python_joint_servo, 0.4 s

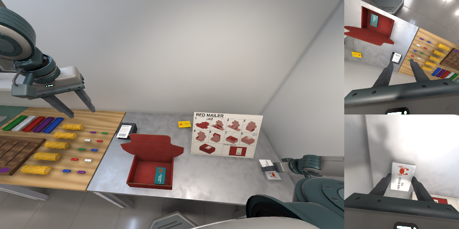R joints 59 100 -122 106 40 -17 60, 254 -681 27, 28 -8 -96, 29 96 0, 74. L joints 114 47 -91 124 -82 94 -93, 530 218 482, 26 4 -97, -18 98 -1, 60. Torso joints 909. Base. Camera 134 -24 778, 69 -18 -70, -26 -97 0
right.servo_j([1.038, 1.750, -2.130, 1.843, 0.706, -0.289, 1.054])
right.gripper.move(0.074)
left.servo_j([1.991, 0.819, -1.587, 2.161, -1.434, 1.632, -1.623])
left.gripper.move(0.060)
torso.move(0.909)
base.move(0.000, 0.000, 0.000)

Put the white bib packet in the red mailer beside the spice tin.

right.servo_j([1.015, 1.779, -1.963, 2.090, 0.737, -0.565, 1.086])
right.gripper.move(0.071)
left.servo_j([1.990, 0.817, -1.588, 2.157, -1.435, 1.632, -1.625])
